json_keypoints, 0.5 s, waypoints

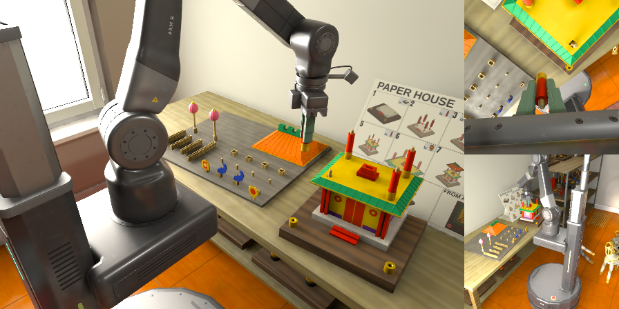R 409 -187 237, 0 1 -100, -63 -77 -1, 15. Base. Camera -261 -605 651, 61 61 -52, 70 -72 -2
{"arm": {"points": [408.6, -187.9, 357.4, 420.2, -173.8, 237.5, 397.9, -200.9, 237.3]}, "base": [0.0, 0.0, 0.000]}

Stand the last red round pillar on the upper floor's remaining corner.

{"arm": {"points": [403.5, -266.3, 345.7, 413.5, -254.6, 225.6, 393.7, -278.7, 225.7]}}
